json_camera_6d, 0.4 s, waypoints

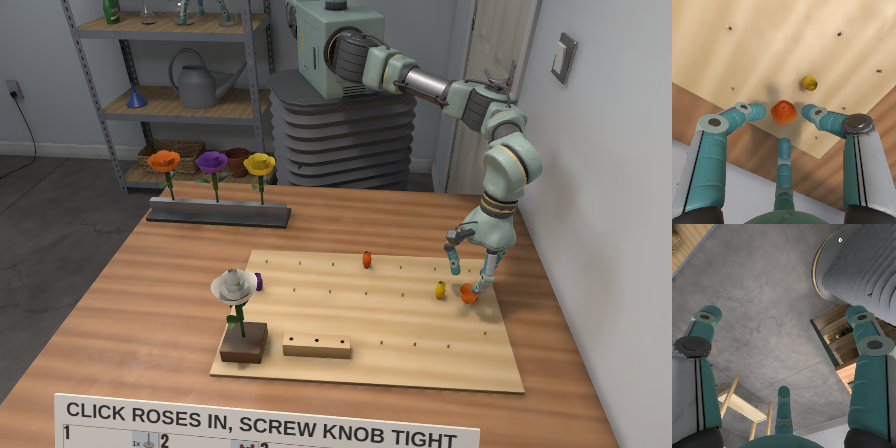R -443 -697 1536, 0 81 58, 34 55 -77, 142, tips 0 -82 147, 71 41 147, -71 41 147. L 263 99 877, -10 82 56, -86 -35 37, 48, tips 0 32 147, 28 -16 147, -28 -16 147. Base. Camera 672, 0 -81 -58
{"right": {"position": [-0.443, -0.697, 1.536], "rotation": [0.941, -0.199, 0.274, 0.339, 0.547, -0.765], "gripper": 0.142, "thumb": [0.000, -0.082, 0.147], "index": [0.071, 0.041, 0.147], "middle": [-0.071, 0.041, 0.147]}, "left": {"position": [0.263, 0.099, 0.877], "rotation": [-0.498, 0.443, -0.745, -0.861, -0.354, 0.366], "gripper": 0.048, "thumb": [0.000, 0.032, 0.147], "index": [0.028, -0.016, 0.147], "middle": [-0.028, -0.016, 0.147]}, "base": [0.000, 0.000, 0.000]}

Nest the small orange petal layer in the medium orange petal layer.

{"right": {"position": [-0.443, -0.697, 1.535], "rotation": [0.941, -0.198, 0.275, 0.339, 0.546, -0.766], "gripper": 0.142, "thumb": [0.000, -0.082, 0.147], "index": [0.071, 0.041, 0.147], "middle": [-0.071, 0.041, 0.147]}, "left": {"position": [0.264, 0.129, 0.901], "rotation": [-0.499, 0.443, -0.745, -0.861, -0.354, 0.366], "gripper": 0.048, "thumb": [0.000, 0.031, 0.147], "index": [0.029, -0.016, 0.147], "middle": [-0.028, -0.016, 0.147]}, "base": [0.000, 0.000, 0.000]}
